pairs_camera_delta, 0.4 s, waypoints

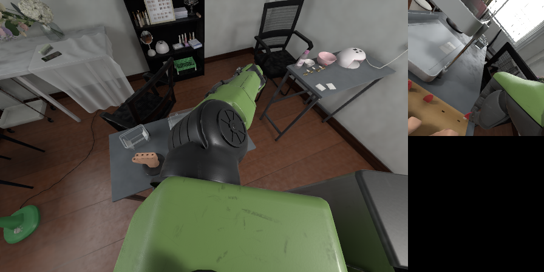R 102 -215 867, -11 33 94, -96 19 -19, 0, tips 15 41 124, 16 54 125, 7 45 63, -10 43 56. Base. Head -82 61. Camera 1473, 0 -49 -87

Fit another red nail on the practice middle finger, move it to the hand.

position x=+0 y=-24 z=-42 rotation rx=+0.1 ry=+0.1 rz=+0.0 thumb thumb_x=+1 thumb_y=+13 thumb_z=-5 index index_x=+2 index_y=-13 index_z=-5 middle middle_x=+0 middle_y=+0 middle_z=+0 ring ring_x=+0 ring_y=+0 ring_z=+0 | base forward=+0 left=+0 turn_left=+0.0 | head pan=+0.2 tilt=+0.0
